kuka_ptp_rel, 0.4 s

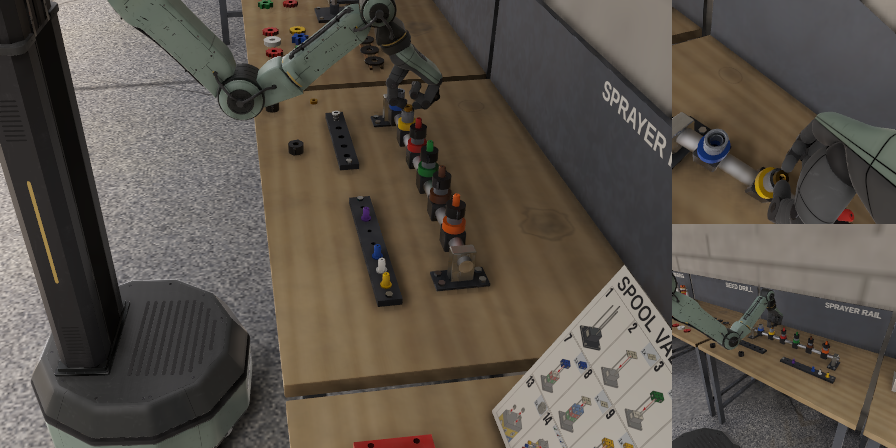R joints 1 33 96 3 -103 -4, 702 13 916, -17 -1 -98, 98 7 -17, 6, tips 22 37 129, 24 70 130, 8 54 77, -13 51 68. Torso joints 580. Base. Camera 501 -1509 1685, 2 82 -58, 100 -3 -1

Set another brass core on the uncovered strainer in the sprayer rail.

PTP_REL {A1 -0.03, A2 -0.20, A3 -0.13, A4 -0.02, A5 0.32, A6 0.00}
GRIP(0.0)
SET_middle({middle_x 0.0, middle_y 0.3, middle_z -0.9})
